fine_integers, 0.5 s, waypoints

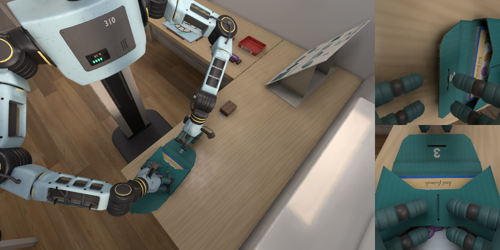R 469 -84 18, -12 69 -71, 99 17 0, 18, tips 19 -17 109, 19 17 109, -19 17 109, -19 -17 109. L 443 54 19, 9 -49 -87, 15 -85 50, 29, tips 19 23 109, 19 -22 109, -19 -23 109, -19 23 109. Base. Camera 658 -131 694, -37 33 -87, 66 75 0
46883,-8369,1750,-15901,-18879,-6534,1770,1857,-1730,10935,1857,1660,10861,-1857,1729,10913,-1857,-1733,10909,44317,5372,1931,26125,2235,628,2898,1870,2269,10926,1857,-2249,10930,-1857,-2258,10939,-1857,2289,10905,0,0,0

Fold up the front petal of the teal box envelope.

46797,-8326,1374,-15859,-18836,-6538,1746,1857,-1761,10859,1857,1685,10876,-1857,2024,11134,-1857,-1917,11133,44570,4384,1003,26128,2240,623,1823,1870,1769,10926,1857,-1749,10930,-1857,-1758,10939,-1857,1789,10905,12,-11,-5
